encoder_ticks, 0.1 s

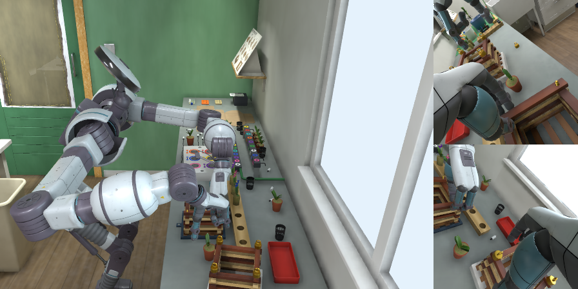R joints 147 101 -98 104 105 -73 -26, 558 -623 218, 1 0 -100, 87 49 0, 71, tips 22 -7 153, 22 115 155, 8 54 93. L joints 116 -2 -81 89 83 -62 -2, 584 -386 124, 2 1 -100, 2 100 1, 14, tips 20 -39 154, 34 -73 155, 9 -73 155. Torso joints 339. Base. Camera 507 -1596 976, 5 91 -42, 100 -4 3
3723,3195,935,3232,3248,1223,1749,71,22,-7,153,22,115,155,8,54,93,3367,2031,1122,3060,2988,1339,2026,14,20,-39,154,34,-73,155,9,-73,155,339,0,0,2048

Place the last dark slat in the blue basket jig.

3723,3196,937,3204,3288,1196,1667,57,22,3,153,22,104,155,8,54,93,3367,2031,1122,3060,2987,1339,2027,14,21,-39,154,34,-74,155,9,-74,155,339,0,0,2048
